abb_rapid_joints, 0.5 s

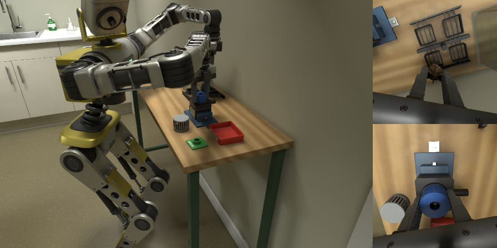R joints 100 7 -88 95 -80 92 -43, 371 48 90, 0 0 -100, 74 67 0, 45. L joints 132 56 -119 111 113 -90 48, 393 255 145, 0 0 -100, 1 100 0, 26. Torso joints 331. Base. Camera 482 -887 483, -16 86 -48, 99 17 -2
T_ROB_R: MoveAbsJ [99.6,7.0,-88.3,95.3,-80.4,92.0,-43.3], vmax, fine, tool0;
T_ROB_R: g_MoveTo 44.5;
T_ROB_L: MoveAbsJ [132.1,56.4,-118.5,111.2,113.1,-89.6,48.2], vmax, fine, tool0;
T_ROB_L: g_MoveTo 25.6;
Set_torso [331.4];
Set_base [0.0,0.0,0.0];

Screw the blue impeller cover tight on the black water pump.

T_ROB_R: MoveAbsJ [102.5,6.6,-91.9,94.8,-77.6,88.9,13.0], vmax, fine, tool0;
T_ROB_R: g_MoveTo 34.7;
T_ROB_L: MoveAbsJ [131.9,56.5,-118.6,111.2,113.0,-89.5,48.1], vmax, fine, tool0;
T_ROB_L: g_MoveTo 20.0;
Set_torso [332.2];
Set_base [0.0,-0.1,0.0];
